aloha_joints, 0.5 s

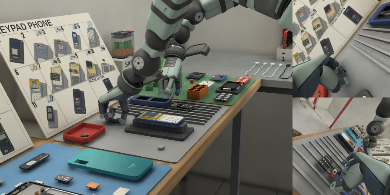R joints 110 36 50 90 28 -38 -111, 491 -124 31, -7 1 -100, -3 100 1, 22, tips 13 16 90, 14 64 92, 5 37 62, -8 33 56. L joints 119 -8 25 90 28 10 9, 588 54 -3, 3 1 -100, -100 -2 -3, 0, tips 15 -30 90, 16 -45 91, 5 -37 59, -8 -34 53. Torso joints 619. Base. Camera 62 909 354, 43 -86 -28, -90 -44 -2
[2.069, -0.147, 0.439, 1.565, 0.486, 0.171, 0.165, 0.00, 0.015, -0.030, 0.090, 0.016, -0.045, 0.091, 0.005, -0.037, 0.059, -0.008, -0.034, 0.053, 1.916, 0.622, 0.879, 1.574, 0.483, -0.672, -1.945, 0.27, 0.013, 0.016, 0.090, 0.014, 0.064, 0.092, 0.005, 0.037, 0.062, -0.008, 0.033, 0.056, 0.619, 0.000, 0.000, 0.000]

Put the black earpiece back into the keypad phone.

[2.088, -0.144, 0.445, 1.574, 0.489, 0.158, 0.165, 0.00, 0.015, -0.033, 0.089, 0.017, -0.042, 0.091, 0.005, -0.037, 0.056, -0.008, -0.035, 0.050, 1.916, 0.622, 0.879, 1.575, 0.483, -0.671, -1.945, 0.28, 0.013, 0.016, 0.091, 0.013, 0.064, 0.092, 0.006, 0.037, 0.062, -0.008, 0.033, 0.056, 0.619, 0.000, 0.000, 0.000]
